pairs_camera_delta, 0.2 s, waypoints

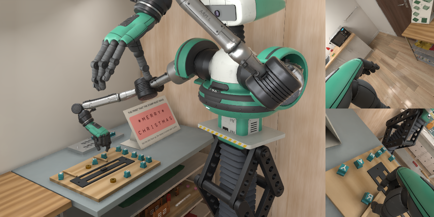R -284 190 1649, 3 96 29, 94 7 -33, 15, tips 15 26 124, 15 68 126, 7 43 74, -10 40 66, -22 39 59. L -83 -63 734, 3 95 30, 84 -19 51, 96, tips 15 12 123, 21 -106 124, 4 -106 125, -13 -107 122, -28 -104 102. Base. Camera 728, -3 -96 -29

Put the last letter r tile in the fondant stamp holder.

R: position x=+1 y=+0 z=+0 rotation rx=-0.2 ry=+0.1 rz=+0.0 grip=+1 thumb thumb_x=+0 thumb_y=-1 thumb_z=+0 index index_x=+0 index_y=+0 index_z=+0 middle middle_x=+0 middle_y=+0 middle_z=+0 ring ring_x=+0 ring_y=+0 ring_z=+0 little little_x=+0 little_y=+0 little_z=-1 | L: position x=+0 y=+0 z=+0 | base forward=+0 left=+0 turn_left=+0.0
